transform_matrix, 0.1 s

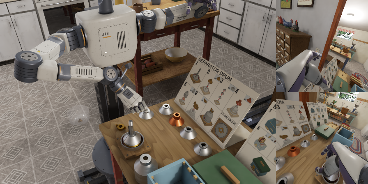R 455 -21 172, -9 36 -93, 96 28 2, 29, tips 15 16 125, 15 77 126, 6 43 74, -10 41 65, -21 39 59. L 390 330 556, 78 -35 -53, -53 -81 -24, 96, tips 15 12 123, 21 -106 124, 4 -106 125, -13 -107 122, -28 -104 102. Camera 1282 -403 913, -74 33 -58, 44 90 -5
right matrix: -0.268 0.959 -0.092 0.455 0.889 0.283 0.361 -0.021 0.372 0.015 -0.928 0.172; gripper: 0.029; thumb: 0.015 0.016 0.125; index: 0.015 0.077 0.126; middle: 0.006 0.043 0.074; ring: -0.010 0.041 0.065; little: -0.021 0.039 0.059
left matrix: 0.346 -0.528 0.775 0.390 -0.465 -0.814 -0.347 0.330 0.815 -0.241 -0.527 0.556; gripper: 0.096; thumb: 0.015 0.012 0.123; index: 0.021 -0.106 0.124; middle: 0.004 -0.106 0.125; ring: -0.013 -0.107 0.122; little: -0.028 -0.104 0.102

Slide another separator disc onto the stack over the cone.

right matrix: -0.388 0.911 -0.143 0.430 0.840 0.413 0.352 0.027 0.380 0.017 -0.925 0.152; middle: 0.006 0.043 0.075; little: -0.021 0.040 0.059
left matrix: 0.345 -0.528 0.776 0.390 -0.465 -0.814 -0.348 0.330 0.815 -0.241 -0.527 0.556
